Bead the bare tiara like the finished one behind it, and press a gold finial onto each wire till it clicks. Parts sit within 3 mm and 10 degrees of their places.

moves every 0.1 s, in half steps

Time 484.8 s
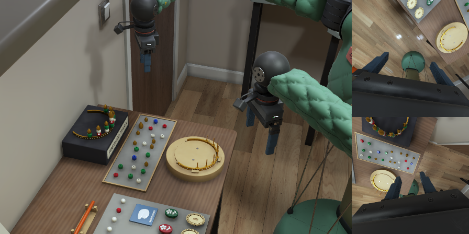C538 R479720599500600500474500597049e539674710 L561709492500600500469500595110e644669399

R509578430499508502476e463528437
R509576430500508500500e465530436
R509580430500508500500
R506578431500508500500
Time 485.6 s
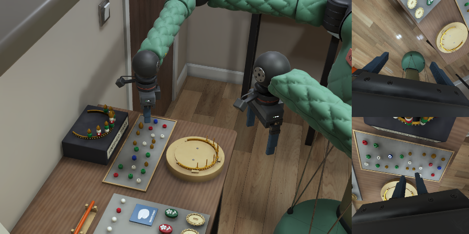C538 R482756568501600500486500599025e528687687 L561709492500600500469500595110e644669399

R507578436499508502500
R508580438499506502500e481544425
R505564450499506502500e485534436
R504546465
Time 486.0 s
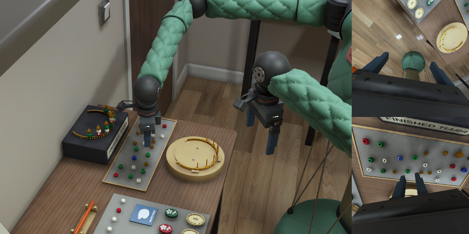C538 R483772556500600500491500600025e524694675 L561709492500600500469500595110e644668399

R505526483
hold
R501496503500502500500
hold
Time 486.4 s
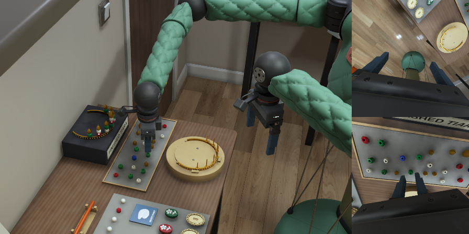C538 R483774554500600500492500600025e524696673 L561709492500600500469500595110e644669399

hold
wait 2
R500496504
R502494505
hold
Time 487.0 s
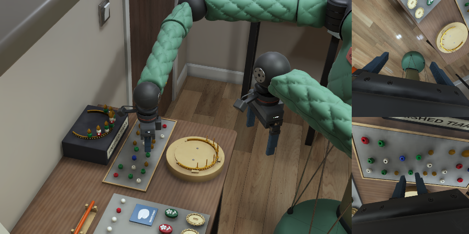C538 R483774555500600501492499600025e524696673 L561709492500600500469500595110e644669399

hold
hold
R501512503
R503526503
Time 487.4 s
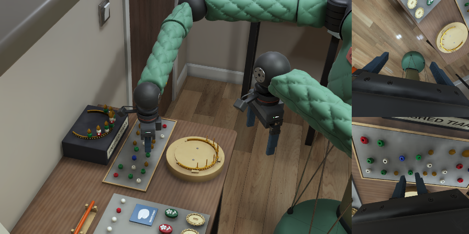C538 R483775555500600501492499600025e524696673 L561709492500600500469500595110e644669399

R503538503
R501536503
R501528503
R502516501
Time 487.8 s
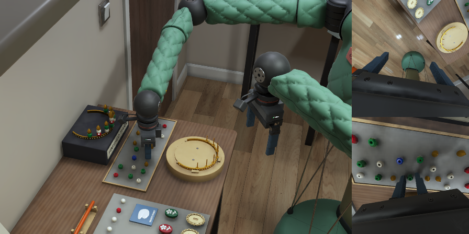C538 R483782555500600501492499600025e524700672 L561709492500600500469500595110e644669399

R502504501
hold
R501498503498500499494
hold
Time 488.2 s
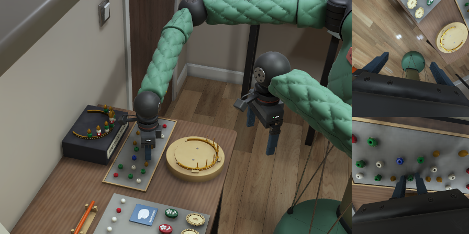C538 R483783555500600500492500600019e524701672 L561709492500600500469500595110e644669399

hold
R501496503500500500494
hold
R501496503499500502494
